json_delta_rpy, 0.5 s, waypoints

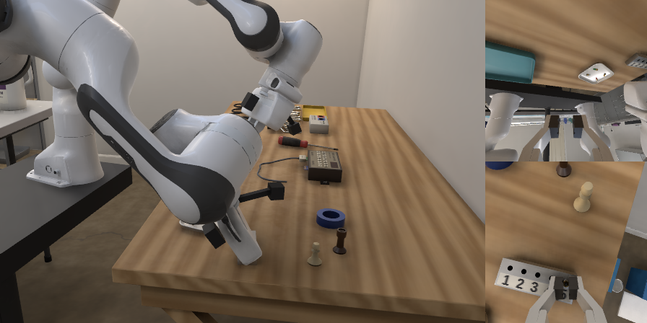R 687 -34 33, 49 25 -84, 46 -89 0, 6. L 612 255 161, -42 -33 -85, 51 -86 8, 16. Camera 832 -712 443, -22 91 -34, 97 25 3

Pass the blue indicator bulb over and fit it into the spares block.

{"right": {"position": {"x": -0.7, "y": 0.9, "z": -2.9}, "rotation": {"roll": 0.0, "pitch": 0.0, "yaw": 0.1}, "grip": 0.20}, "left": {"position": {"x": 0.1, "y": 0.1, "z": -0.1}}}
